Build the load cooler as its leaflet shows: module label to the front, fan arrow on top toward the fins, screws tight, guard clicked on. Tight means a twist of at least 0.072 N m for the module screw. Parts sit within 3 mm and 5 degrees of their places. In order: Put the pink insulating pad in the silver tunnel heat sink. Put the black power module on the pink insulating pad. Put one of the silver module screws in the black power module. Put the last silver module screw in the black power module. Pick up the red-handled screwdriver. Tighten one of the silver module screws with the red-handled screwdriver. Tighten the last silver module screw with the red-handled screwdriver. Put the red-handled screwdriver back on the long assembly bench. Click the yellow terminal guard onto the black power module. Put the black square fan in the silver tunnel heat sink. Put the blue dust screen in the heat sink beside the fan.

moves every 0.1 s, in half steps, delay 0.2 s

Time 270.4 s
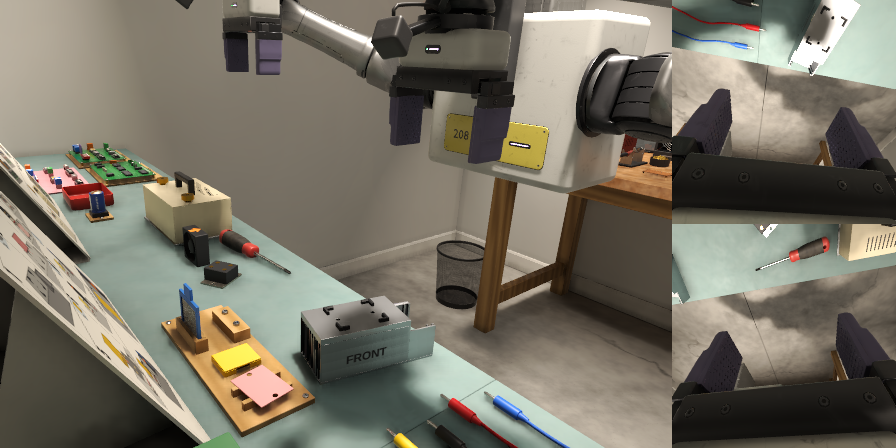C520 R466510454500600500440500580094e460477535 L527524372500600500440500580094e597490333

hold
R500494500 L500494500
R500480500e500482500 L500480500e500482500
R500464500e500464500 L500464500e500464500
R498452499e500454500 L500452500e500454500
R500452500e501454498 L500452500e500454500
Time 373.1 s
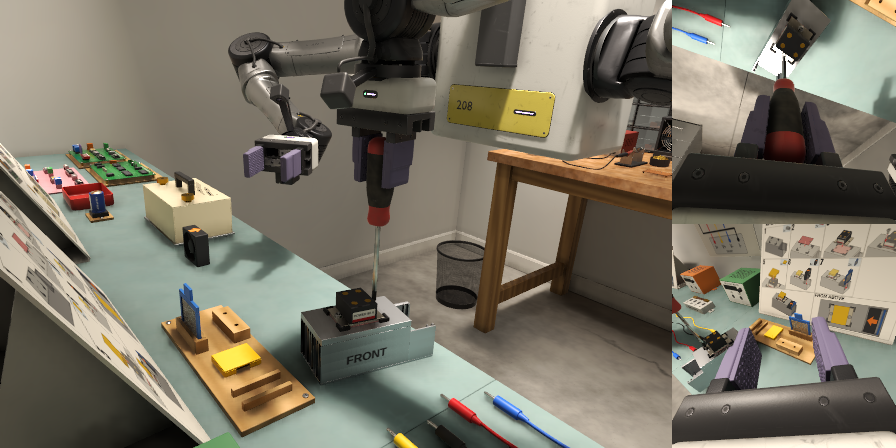C520 R473543432468505405405500532052e455507542 L513535383500600500415500553029e580468341

L500500500500402500500
L500502500500438500500
L500506500500476500500
L500508500
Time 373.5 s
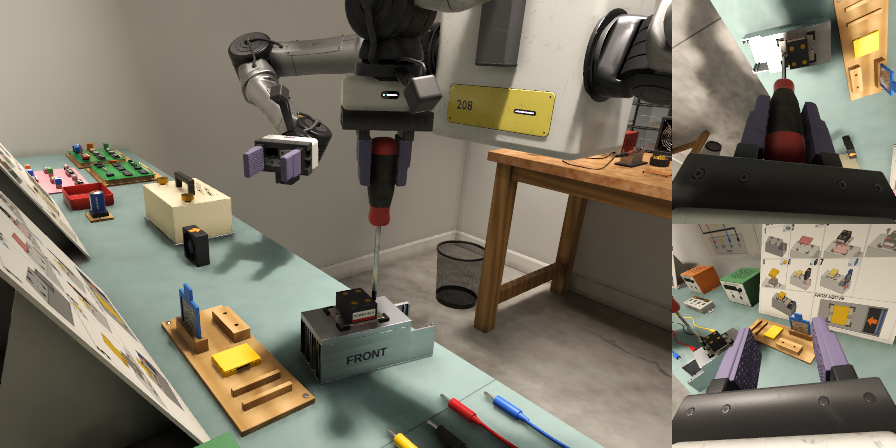C520 R473543432468505405405500532052e455507542 L513535383500600500402500481029e580465342

L500508500
L500506500
hold
hold
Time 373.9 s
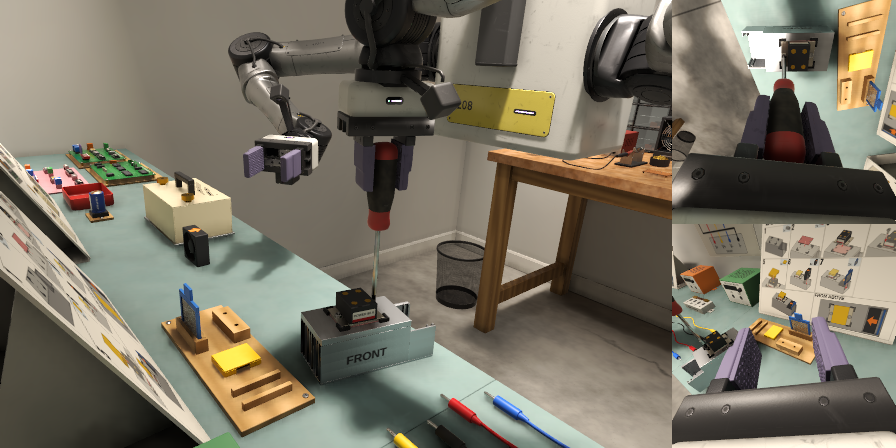C520 R473543432468505405405500532052e455507542 L513537383500600500402500479029e579466342

L500502500500544500500
L500502500500590500500e499514494
L500502500500608500500
L500502500500610500500
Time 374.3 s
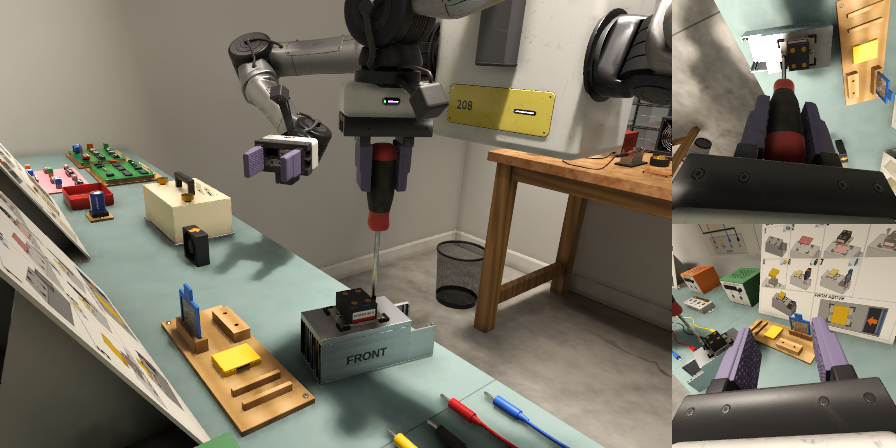C520 R473543432468505405405500532052e455507542 L513537383500600500400500510029e579468342

L500502500500610500500e499518494
L500502500500610500500
L500502500500608500500
L500502500500608500500e502516494
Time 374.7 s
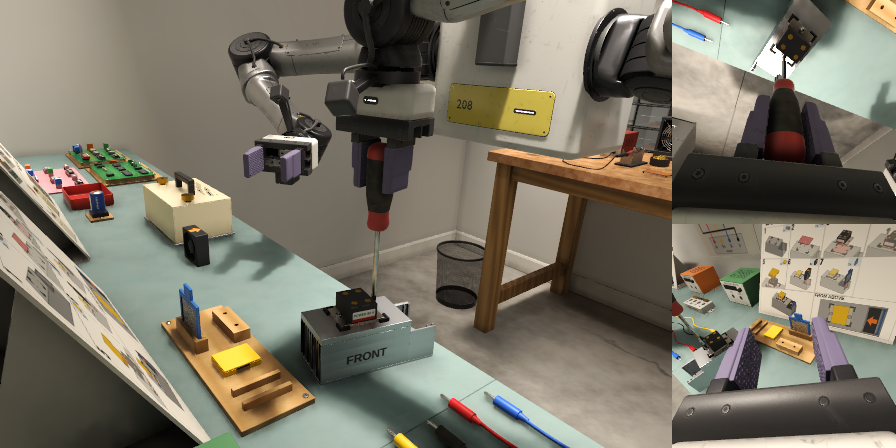C520 R473543431468505405405500532052e455507542 L513537383500600500438500579029e579471340

L500502500500610500500
L500502500500610500500e501514496
L500502500500608500500
L500502500500608500500e501512496
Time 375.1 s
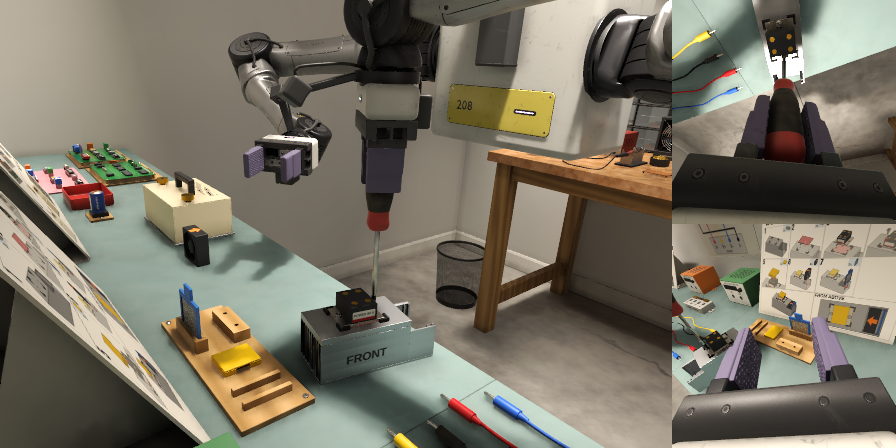C520 R473543432468505405405500532052e455507542 L513537383500600500513500599029e580475339

L500502500500610500500
L500502500500610500500
L500502500500610500500e500512497
L500502500500608500500
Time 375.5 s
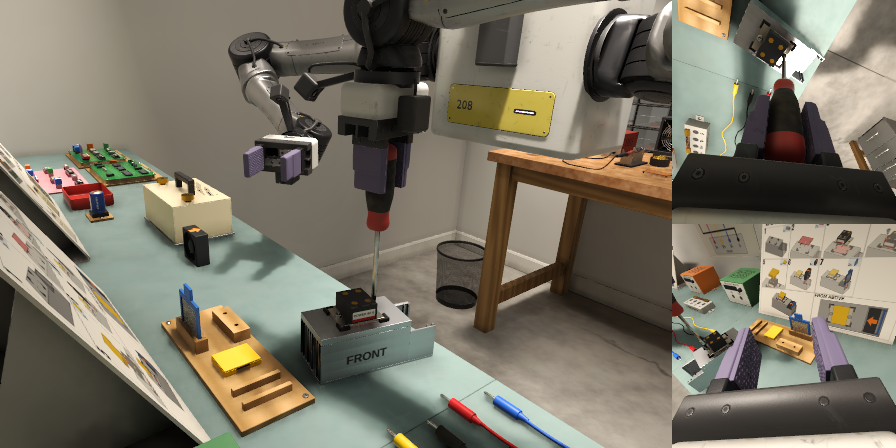C520 R473543432468505405405500532052e455507542 L513537383500600500581500559029e580478338

L500502500500608500500
L500502500500608500500e504510495
L500502500500610500500
L501502498500610500500
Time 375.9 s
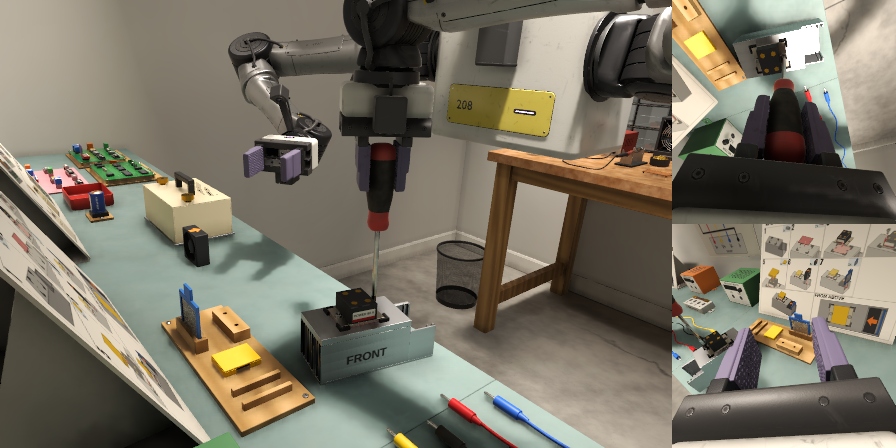C520 R473543432468505405405500532052e455507542 L513537383500600500599500484029e579480338

L501502498500610500500e502510497
L501502498500608500500
L500502500500608500500
L500502500500602500500e502508497
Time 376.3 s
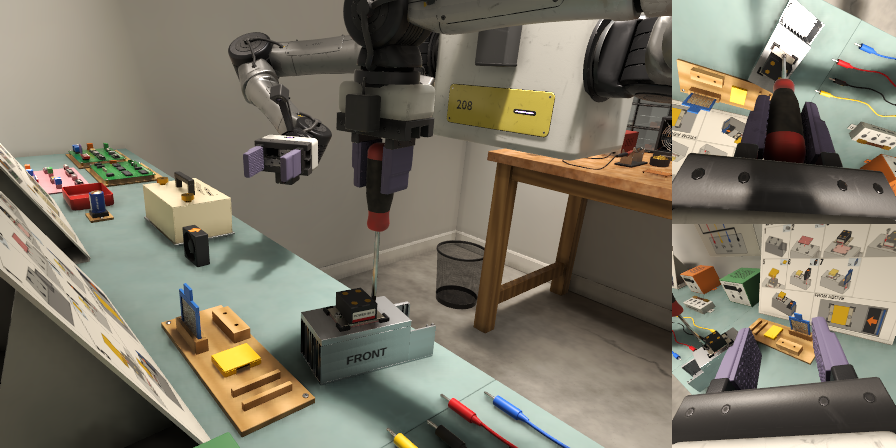C520 R473543432468505405405500532052e455507542 L513537383500600500557500418029e580483337

L500496500500566500500
L500490500500522500500
L500488500500488500500
L500492500500466500500
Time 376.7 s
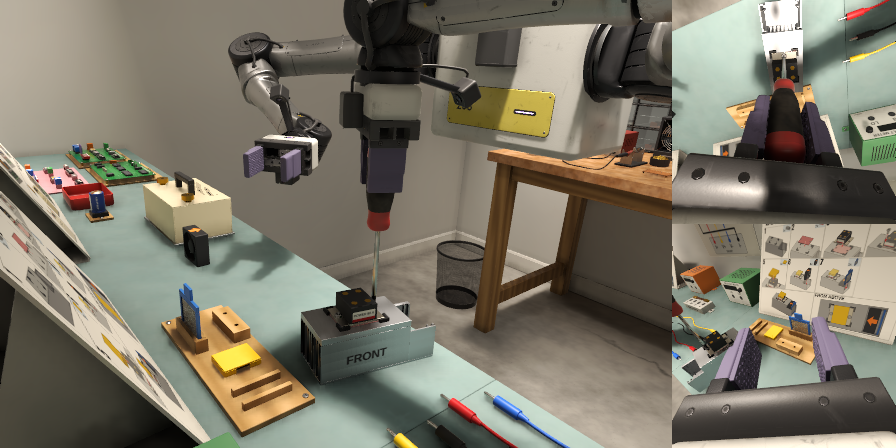C520 R474543432468505405405500532052e455507542 L513536383500600500513500401029e580483337

L500498500500434500500
L500500500500408500500e502488501
L500500500500396500500
L500498500500396500500
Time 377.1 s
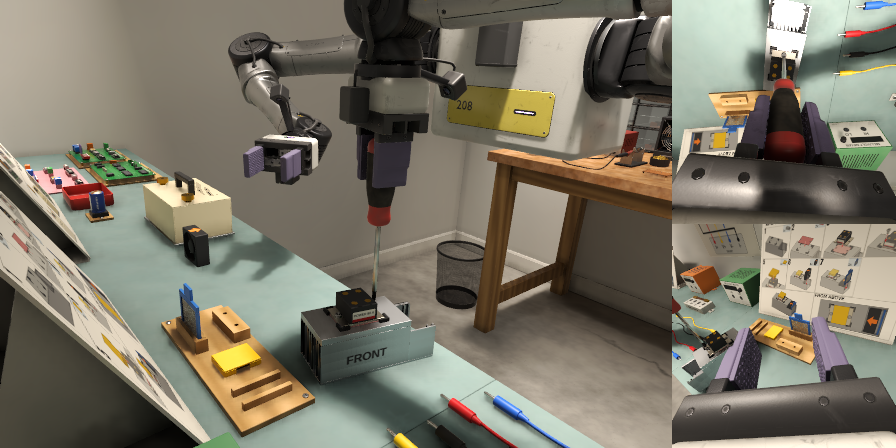C520 R473543432468505405405500532052e455507542 L513535383500600500553500415029e580482337

L500498500500396500500e500486503
L500500500500394500500
L498500499498394499500
L498500499498394499500e499486504
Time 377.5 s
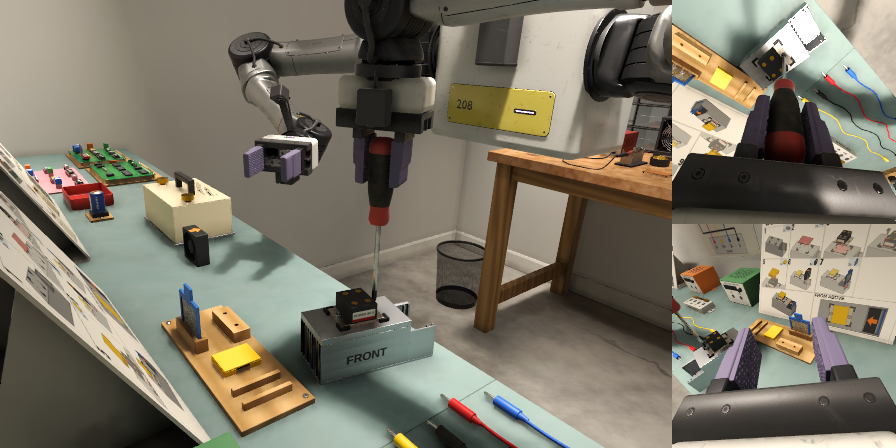C520 R473543432468505405405500532052e455507542 L513535383500600501597500477029e580479338

L500498500500394500500
L500498500500394500500e503484502
L500500500500394500500
L498500499500394500500e499484504
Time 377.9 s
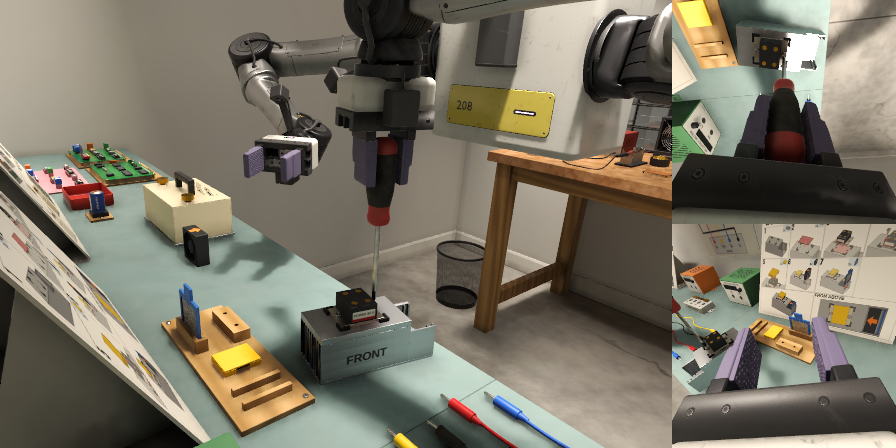C520 R474543432468505405405500532052e455507542 L513535383500600500586500552029e580477338

L500500500500394500500
L500500500498394499500
L500500500498396499500e497482508
L500498500500394500500
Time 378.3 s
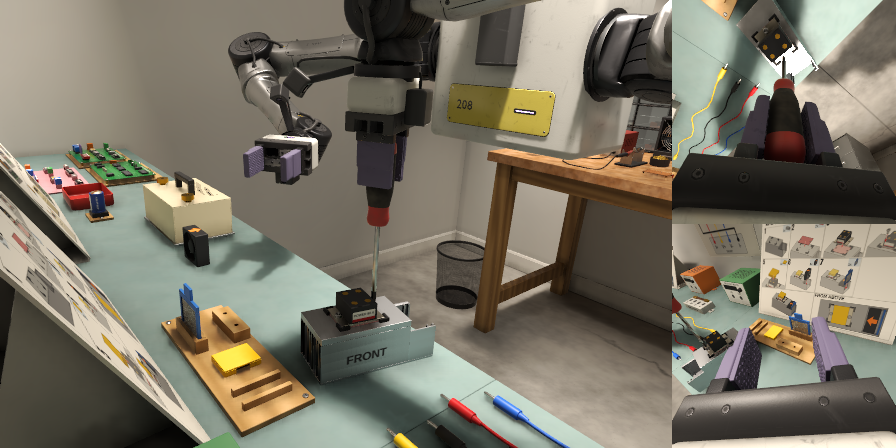C520 R473543432468505405405500532052e455507542 L513535383500600500525500597029e580474339

L500498500499394502500
L501500498500394500500e501482506
L500500500500394500500
L500498500500394500500
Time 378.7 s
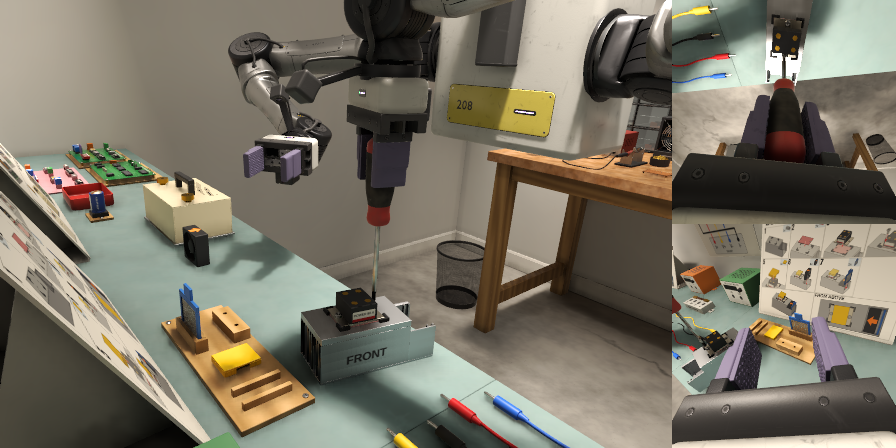C520 R474543432468505405405500532052e455507542 L513535383500600500450500587029e580470341

L500498500500394500500e501478508
L500500500500394500500
L500500500499394502500
L500500500500402500500
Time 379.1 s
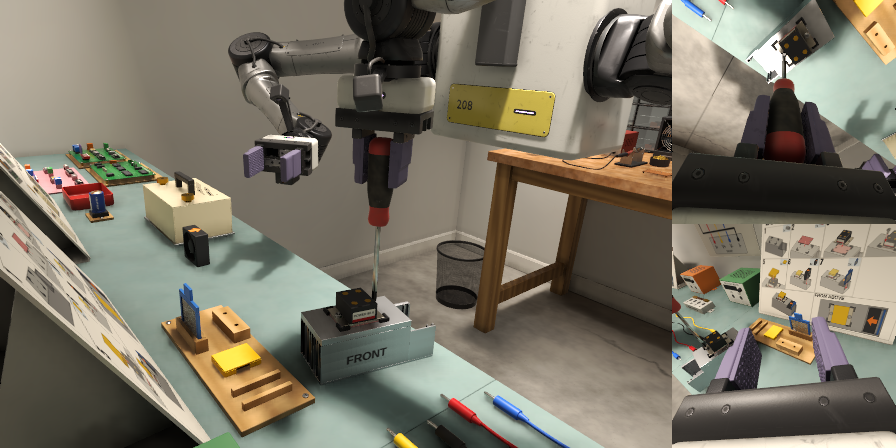C520 R474543432468505405405500532052e455507542 L513535383500600500403500526029e580466342

L500502500500438500500
L500506500500476500500
L500510500e498496503
L500510500e495498504
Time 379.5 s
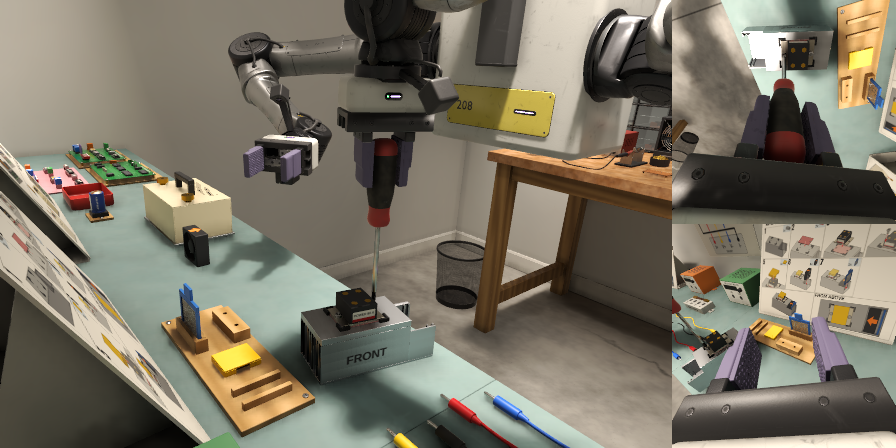C520 R473543432468505405405500532052e455507542 L513536383500600500402500479029e579464343

hold
hold
hold
hold
L500502500500544500500
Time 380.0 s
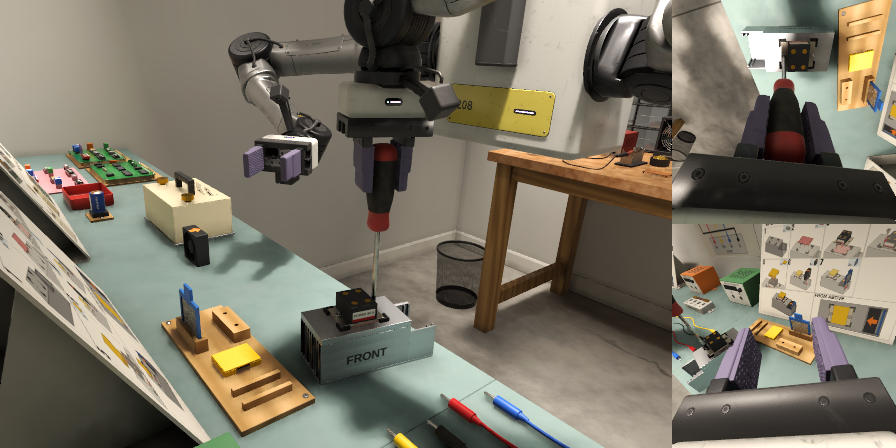C520 R473543431468505405405500532052e455507542 L513537383500600500402500479029e579464343

L500502500500590500500
L501502498500608500500e503520490
L501502498500610500500
L500502500500610500500
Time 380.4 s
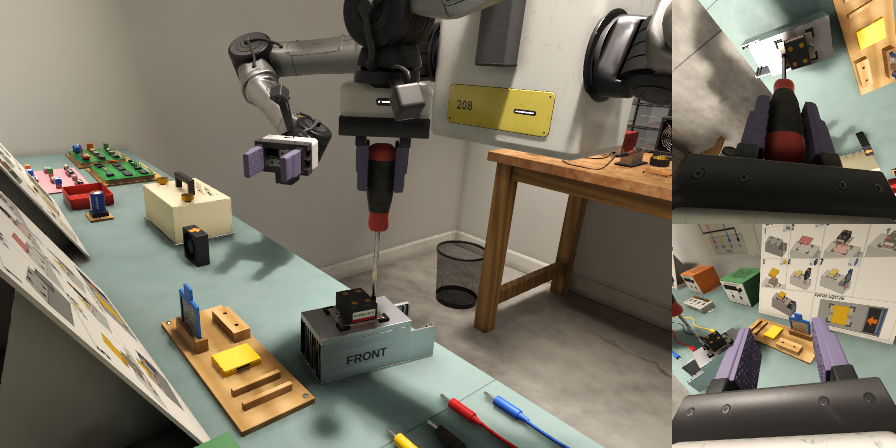C520 R473543432468505405405500532052e455507542 L513537383500600500408500539029e579467342

L500502500500610500500e499518494
L500502500500610500500
L500502500500608500500
L500502500500610500500e502516494
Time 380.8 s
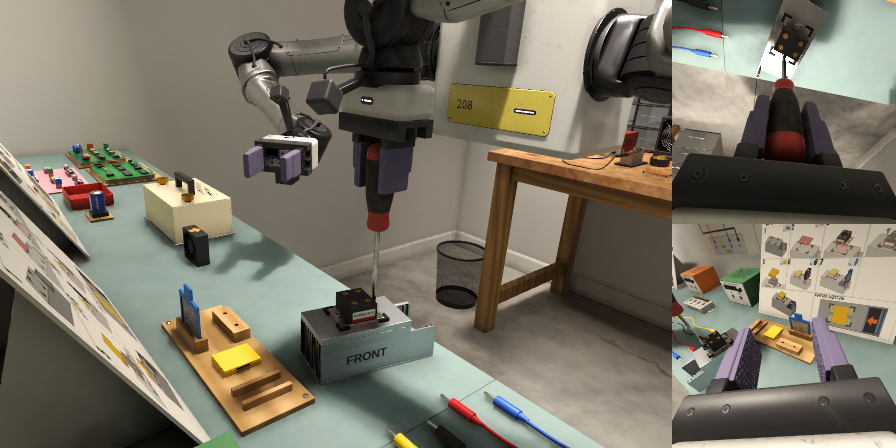C520 R473543431468505405405500532052e455507542 L513537383500600500455500589029e579471340

L500502500500610500500
L500502500500608500500e501512496
L500502500500608500500
L500502500500610500500
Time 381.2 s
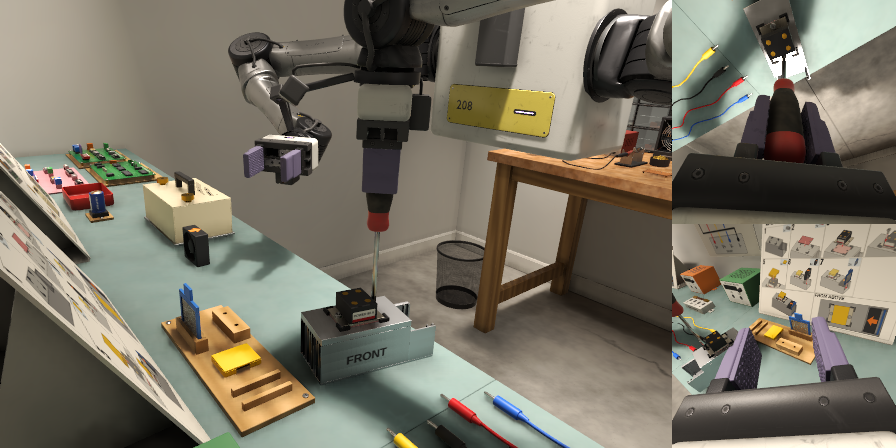C520 R473543432468505405405500532052e455507542 L513537383500600500532500595029e580474339

L500502500500610500500e501514496
L500502500500610500500
L500502500500610500500e500510497
L500502500500608500500
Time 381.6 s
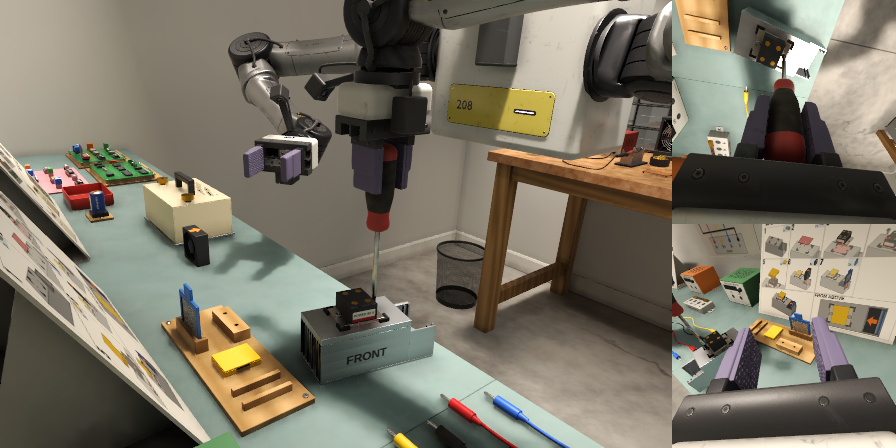C520 R473543432468505405405500532052e455507542 L513537383500600500591500542029e580477338

L500502500500608500500
L500502500500610500500e500514497
L500502500500610500500
L501502498500610500500e502508497
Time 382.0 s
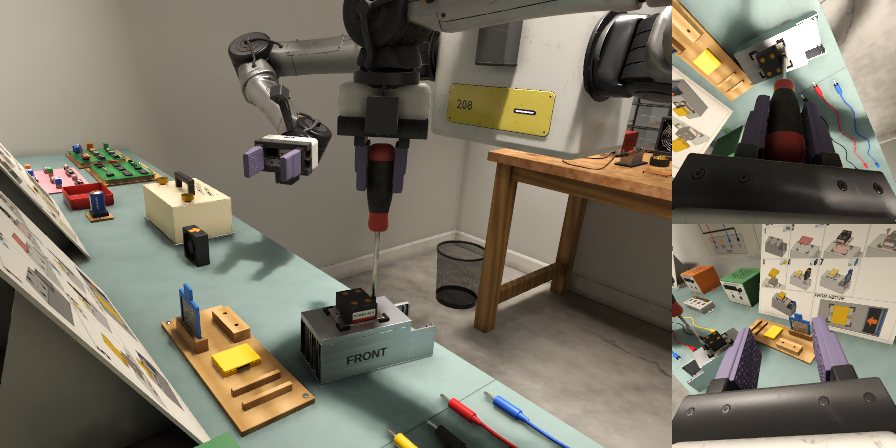C520 R473543432468505405405500532052e455507542 L513537383501600500593500464029e579480338

L501502498502608501500
L500502500500608500500
L500502500499602502500e501506498
L500496500500566500500
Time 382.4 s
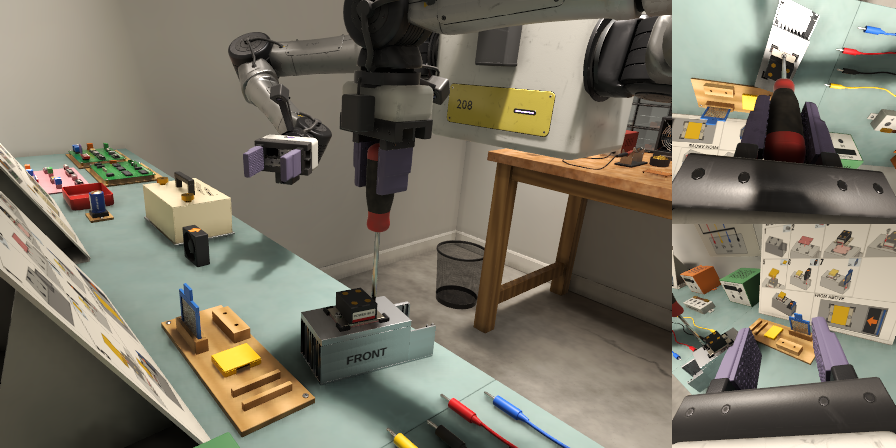C520 R474543431468505405405500532052e455507542 L513537383500600500539500408029e580483337

L500490500500522500500
L500488500500488500500
L500492500499466502500
L500498500500434500500
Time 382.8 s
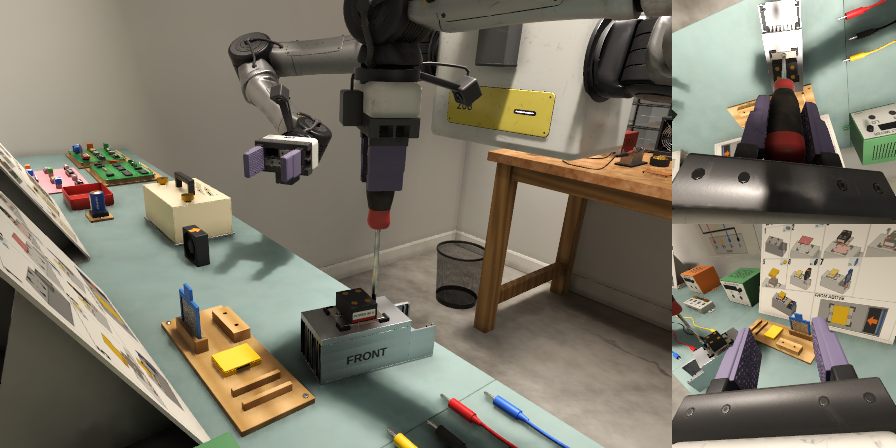C520 R473543432468505405405500532052e455507542 L513536383500600500516500401029e580482337

L500500500500408500500e502490501
L500500500500396500500
L500498500500396500500e500486503
L500500500500396500500
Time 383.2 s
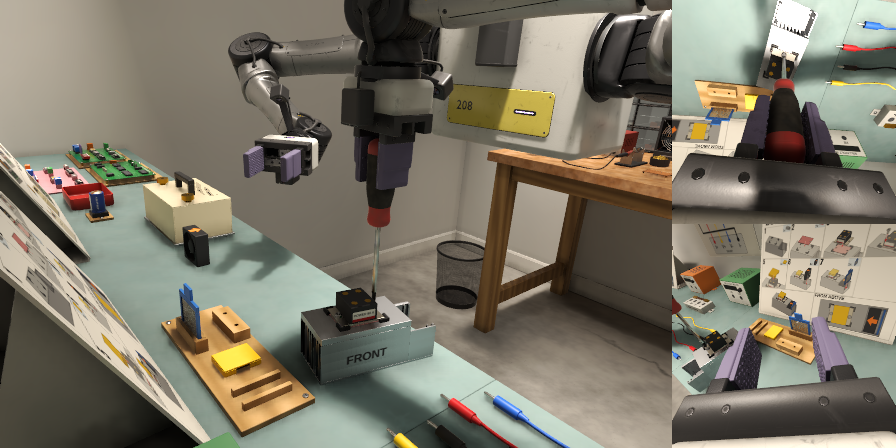C520 R473543432468505405405500532052e455507542 L513535383500600500569500427029e580480338

L500498500500394500500e499484504
L500500500500394500500
L500498500500394500500
L500500500500394500500e499486504
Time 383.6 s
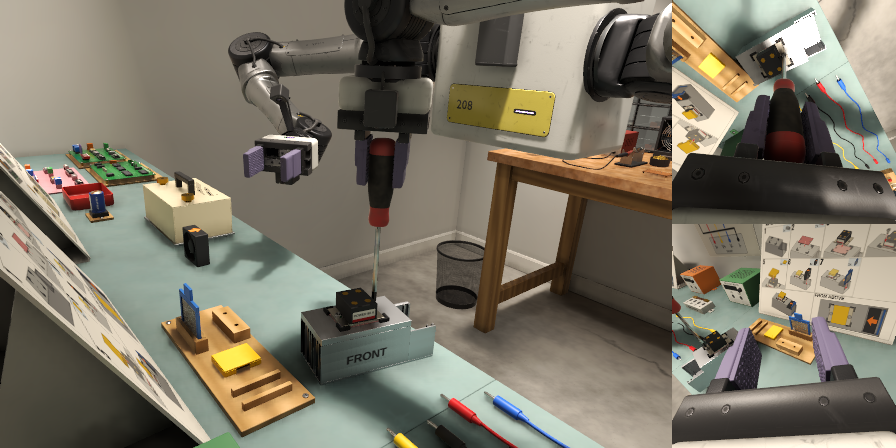C520 R473543432468505405405500532052e455507542 L513535383500600500600500496029e580478338

L500500500500394500500
L498500499500394500500
L500500500500394500500e498484506
L500500500500396500500
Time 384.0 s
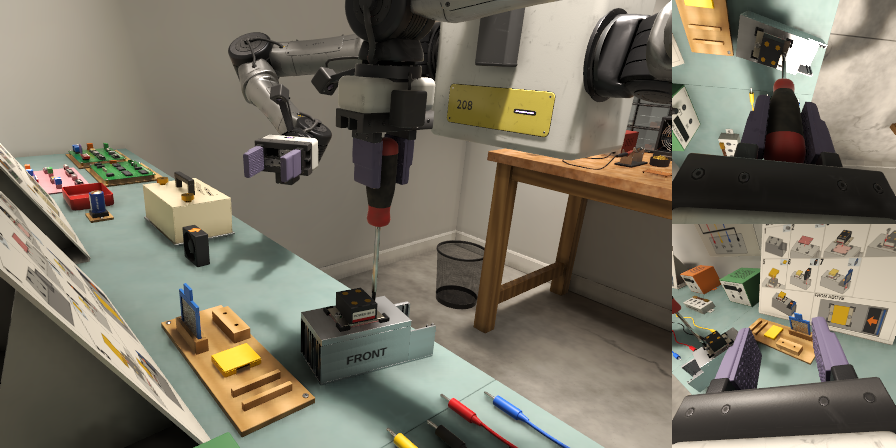C520 R473543432468505405405500532052e455507542 L513536383500600500567500574029e580475339

L500498500500394500500e500478507
L500500500500394500500
L500498500500394500500
L500500500500394500500e497484508
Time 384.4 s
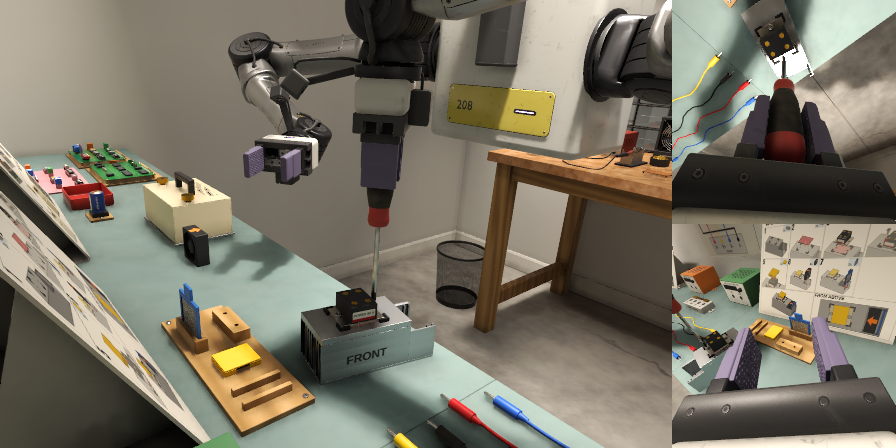C520 R473543432468505405405500532052e455507542 L513535383500600500505500600029e580471340

L500498500500394500500
L501498498500394500500
L500500500500394500500e500480507
L500500500500394500500
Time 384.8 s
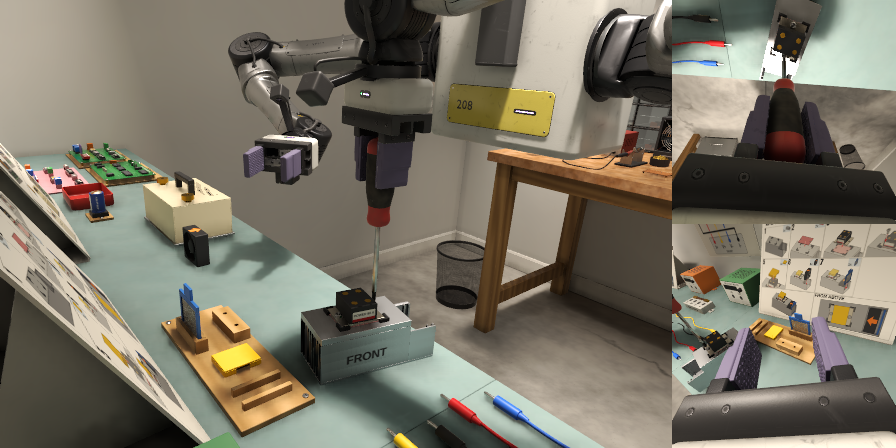C520 R473543432468505405405500532052e455507542 L513535383500600500434500575029e580468341

L500498500500394500500e499476512
L500500500500394500500
L500500500500402500500
L500502500500438500500
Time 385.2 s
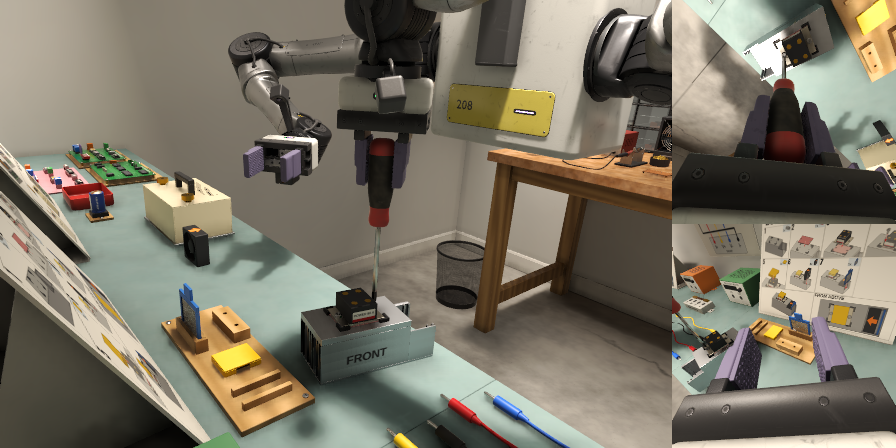C520 R473543432468505405405500532052e455507542 L513535383500600500400500507029e579463343

L501506498
L500508500500496500500
L500510500
hold
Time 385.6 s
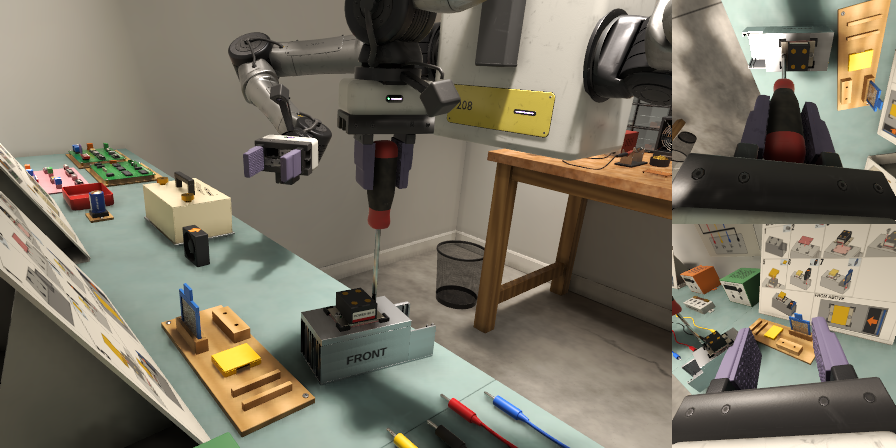C520 R473543432468505405405500532052e455507542 L513537383500600500402500479029e579463344

hold
L500502500500544500500e498504499
L500502500500590500500
L500502500500608500500
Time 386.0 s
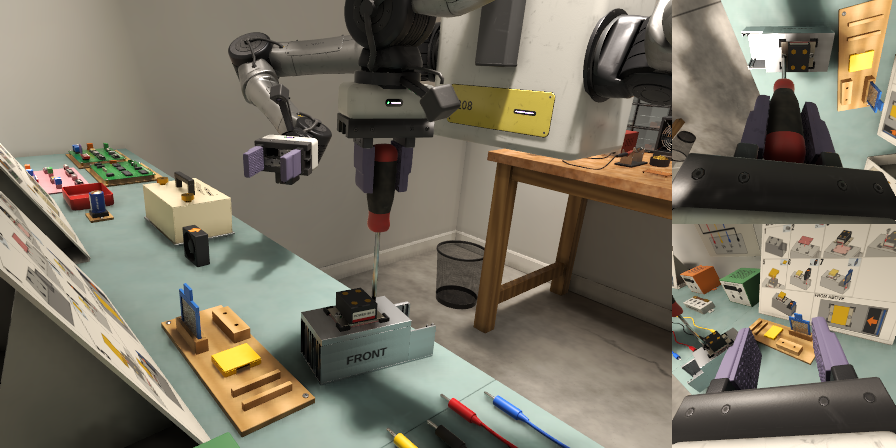C520 R473543432468505405405500532052e455507542 L513537383500600500400500490029e579464344

L500502500500610500500e502520491
L500502500500610500500
L500502500500610500500
L500502500500608500500e500518493
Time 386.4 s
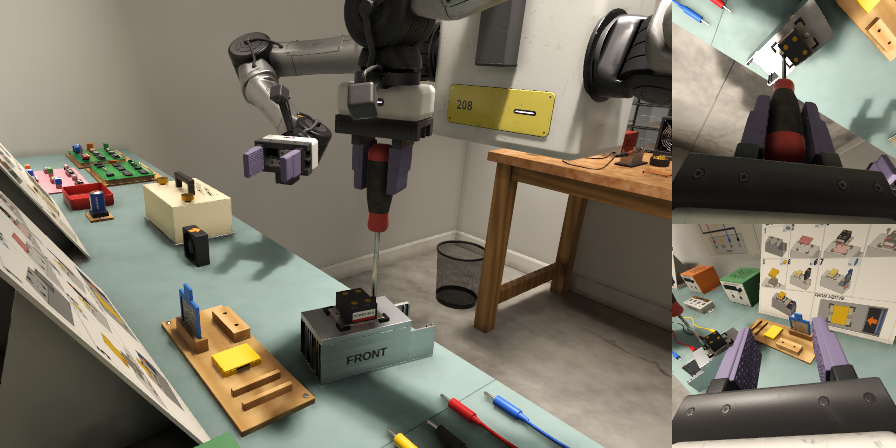C520 R473543431468505405405500532052e455507542 L513537383500600500424500565029e579468342

L500502500500608500500
L500502500500610500500e503516492
L500502500500610500500
L500502500500608500500e501514496
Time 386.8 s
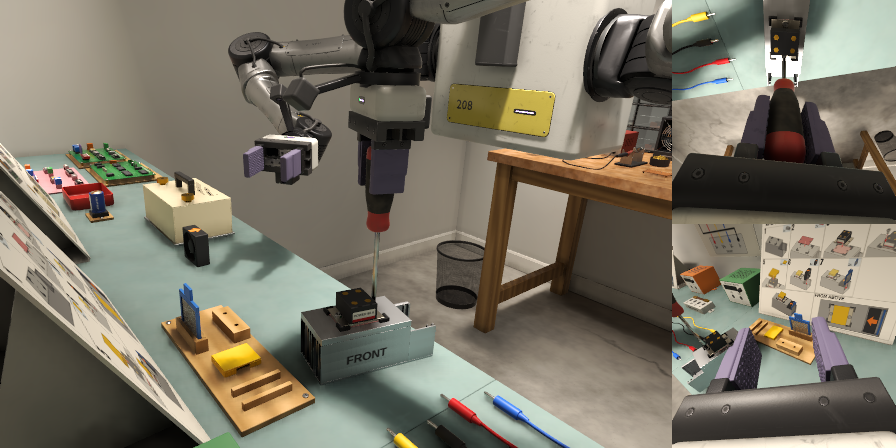C520 R473543432468505405405500532052e455507542 L513537383500600500493500600029e579472340

L500502500500608500500
L501502498500610500500
L501502498500610500500e501514496
L500502500500610500500
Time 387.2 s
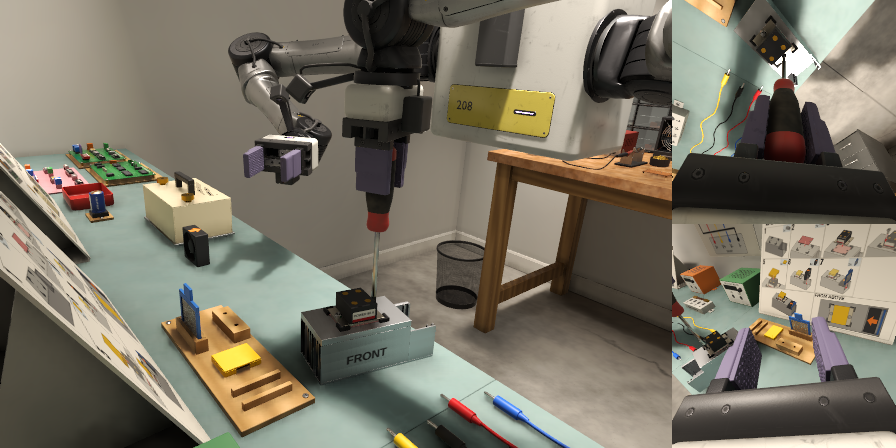C520 R473543432468505405405500532052e455507542 L513537383500600500567500574029e580475339

L500502500500608500500
L500502500500608500500e500512497
L500502500500610500500
L500502500500610500500
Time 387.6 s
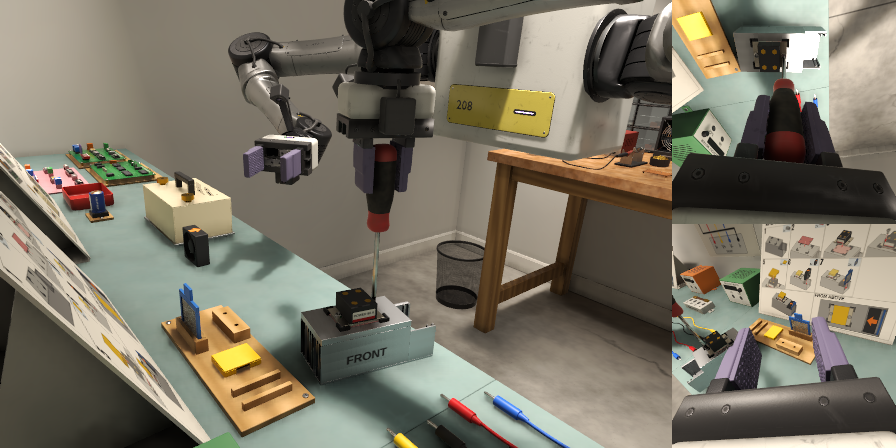C520 R473543432468505405405500532052e455507542 L513537383500600500600500504029e580478338

L500502500500608500500e500510497
L500502500500608500500
L500502500500610500500
L501502498500610500500e502512497
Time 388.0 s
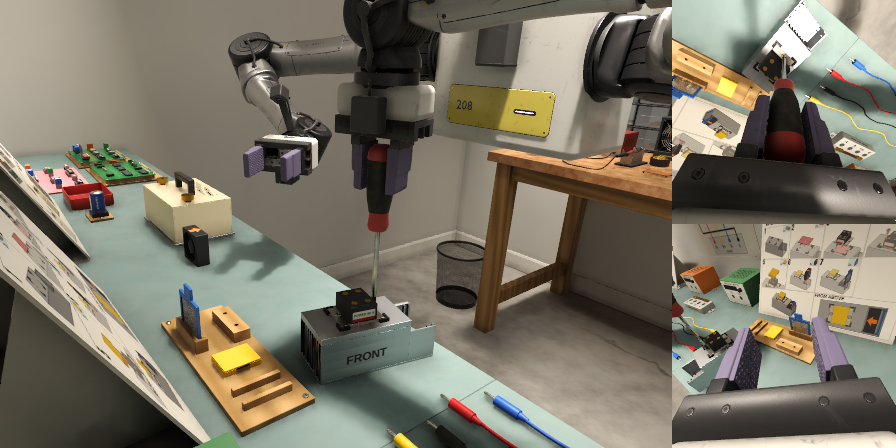C520 R473543432468505405405500532052e455507542 L513537383500600500572500431029e579480338

L501502498502602501500
L501496498500564500500
L500490500500522500500
L500488500500488500500
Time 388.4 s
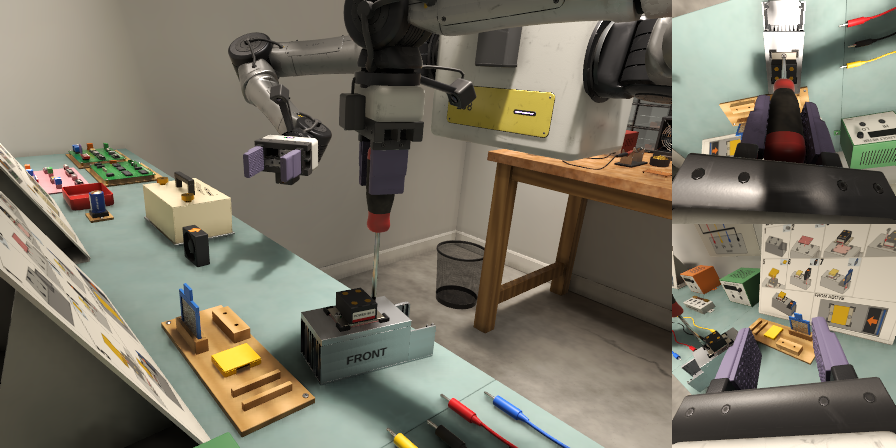C520 R474543432468505405405500532052e455507542 L513537383500600500513500401029e580483337

L500492500500464500500e502488501
L500498500500434500500e500486503
L500500500500410500500
L500500500500398500500
